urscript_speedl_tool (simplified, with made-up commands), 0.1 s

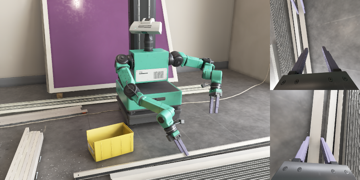R 263 764 1184, 49 84 -24, 26 -41 -88, 39. L 476 615 1406, -16 88 -45, -23 41 88, 50. Camera 791, -1 31 95, 100 2 0

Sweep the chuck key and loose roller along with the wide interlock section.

right: speedl(in_tool([0.025, 0.010, -0.047, 0.00, 0.00, 0.00]), a=5)
right: rq_move(161)
left: speedl(in_tool([0.000, 0.000, 0.000, 0.00, 0.00, 0.00]), a=5)
left: rq_move(96)
